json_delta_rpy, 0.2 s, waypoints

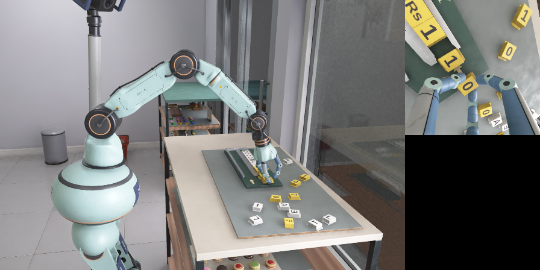R 637 -114 52, 27 -1 -96, 45 -88 13, 26, tips 0 -23 147, 14 8 144, -20 12 147. Base. Camera 107 -1355 658, 19 93 -31, 98 -19 1

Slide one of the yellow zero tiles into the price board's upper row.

{"arm": {"position": {"x": 0.3, "y": 4.6, "z": -6.6}, "rotation": {"roll": 0.0, "pitch": 0.0, "yaw": 0.2}, "grip": 0.07, "thumb": {"thumb_x": 0.0, "thumb_y": 4.2, "thumb_z": -1.5}, "index": {"index_x": 0.4, "index_y": 0.1, "index_z": 0.0}, "middle": {"middle_x": 3.7, "middle_y": -6.4, "middle_z": -2.2}}}
